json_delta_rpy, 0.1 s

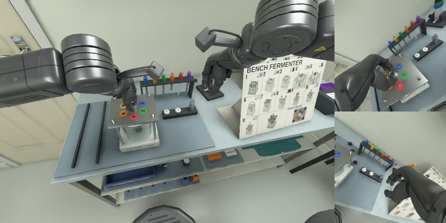R 414 -221 1054, 0 0 -100, 100 -9 0, 19, tips 15 30 125, 23 63 125, 6 64 126, -10 40 66, -21 39 60. L 449 20 998, 1 -4 -100, -99 11 -2, 18, tips 15 -31 123, 24 -65 125, 6 -63 124, -10 -43 56, -22 -42 51. Base. Head -13 41. Camera 132 -20 1301, 65 -16 -74, -22 -98 2

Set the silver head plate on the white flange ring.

{"left": {"position": {"x": 0.1, "y": 0.1, "z": -0.8}, "grip": 0.03, "thumb": {"thumb_x": -1.1, "thumb_y": 12.1, "thumb_z": 6.5}, "index": {"index_x": 1.2, "index_y": -6.9, "index_z": 3.3}, "middle": {"middle_x": 0.5, "middle_y": -5.2, "middle_z": 3.1}}}
